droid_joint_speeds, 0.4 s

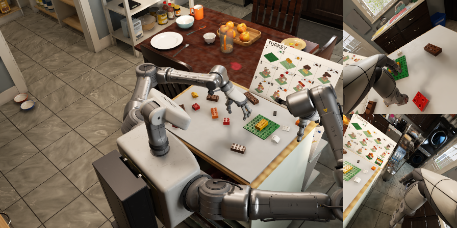R joints 75 68 -32 111 -105 101 -128, 560 -226 316, 0 0 -100, 100 0 0, 104, tips 9 -10 133, 25 112 135, 7 113 135, -11 113 131. L joints 59 67 -57 115 91 -54 -12, 613 195 76, 1 0 -100, -36 93 0, 67, tips 12 -10 133, 25 -93 135, 7 -92 135, -11 -43 71. Torso joints 706. Base. Camera -313 -732 1291, 38 64 -67, 80 -59 -11

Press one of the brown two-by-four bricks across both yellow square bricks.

[0.00, 0.00, 0.00, 0.00, 0.00, 0.00, 0.00, 0.00, 0.000, 0.000, 0.000, 0.000, 0.000, 0.000, 0.000, 0.000, 0.000, 0.000, 0.000, 0.000, -0.45, 0.73, 0.14, 0.45, -0.19, 0.35, 0.47, 0.35, -0.002, 0.000, 0.000, 0.000, 0.000, 0.000, 0.000, 0.000, 0.000, 0.000, 0.000, 0.000, 0.000, 0.000, 0.000, 0.000]
